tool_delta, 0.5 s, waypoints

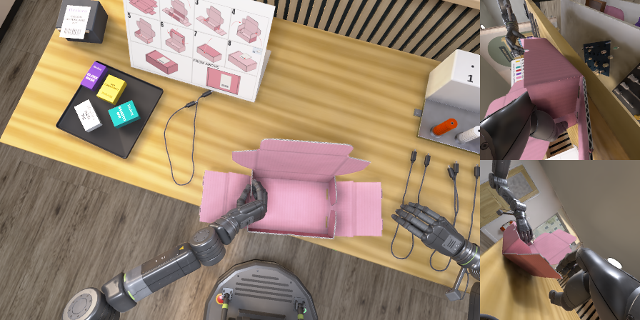R 414 872 44, -55 61 58, -62 -76 21, 40, tips 15 19 124, 21 74 125, 4 74 125, -13 75 122, -28 77 109. L 25 922 132, 4 48 88, -100 -4 7, 0, tips 16 -37 124, 21 -50 125, 4 -51 125, -13 -50 122, -28 -49 109. Base. Camera 1823, -1 97 23, 100 1 0

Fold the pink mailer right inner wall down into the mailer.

R509486521489502487499t500500500i500500500m500499500r500501500l500500500 L502501502500500500500t504486495i499507497m501503498r500503499l500500500 B500500500
